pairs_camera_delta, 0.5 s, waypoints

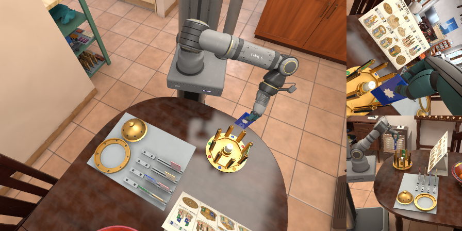R 299 7 731, -15 48 87, -48 73 -48, 0, tips 13 33 104, 17 46 105, 4 45 105. Base. Camera 918, -2 -49 -87

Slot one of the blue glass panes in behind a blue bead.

position x=+9 y=+4 z=+15 rotation rx=+0.1 ry=+0.2 rz=-0.2 thumb thumb_x=-1 thumb_y=+6 thumb_z=-2 index index_x=+0 index_y=-3 index_z=-2 middle middle_x=+0 middle_y=-3 middle_z=-1 | base forward=+1 left=+0 turn_left=+0.0
